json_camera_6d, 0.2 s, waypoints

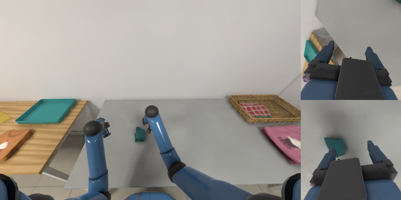R 8 177 756, 0 50 87, 100 0 0, 94. L -309 189 693, -15 24 96, 45 88 -15, 94. Base. Head 0 42. Camera 1600, 0 -74 -67
{"right": {"position": [0.008, 0.177, 0.756], "rotation": [-0.001, -0.868, 0.497, 1.000, -0.002, -0.001], "gripper": 0.094}, "left": {"position": [-0.309, 0.189, 0.693], "rotation": [0.878, -0.412, 0.243, 0.453, 0.879, -0.148], "gripper": 0.094}, "base": [0.000, 0.000, 0.000], "head": [-0.002, 0.733]}

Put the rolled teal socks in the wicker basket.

{"right": {"position": [0.009, 0.177, 0.756], "rotation": [-0.001, -0.868, 0.497, 1.000, -0.001, 0.000], "gripper": 0.094}, "left": {"position": [-0.308, 0.189, 0.693], "rotation": [0.878, -0.411, 0.244, 0.452, 0.880, -0.147], "gripper": 0.094}, "base": [-0.003, 0.024, 0.002], "head": [-0.001, 0.733]}
